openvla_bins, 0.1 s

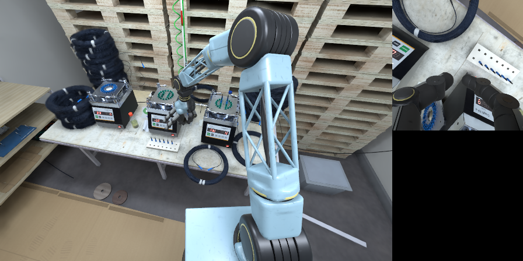R -65 -54 981, -2 66 75, -95 22 -22, 12, tips 0 -19 176, 30 124 157, 0 17 178, -30 125 157. Base. Head -2 50. Camera 989, 0 -65 -76

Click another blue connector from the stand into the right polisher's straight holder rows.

118 137 140 129 128 128 21 128 128 128 128 128 128 128 128 128 128 128 128 128 128 128 128 128
